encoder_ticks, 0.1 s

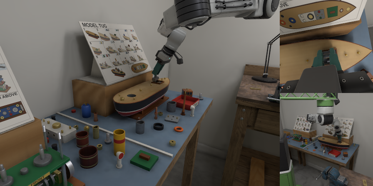R joints -109 84 106 125 -51 -68 -67, 617 314 159, 35 31 -88, 68 -74 0, 19. Torso joints 553. Base. Camera -320 697 376, 90 -28 -32, -29 -96 3
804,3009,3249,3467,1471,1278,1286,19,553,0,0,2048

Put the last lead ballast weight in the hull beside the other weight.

809,3003,3253,3472,1484,1273,1281,0,553,0,0,2048
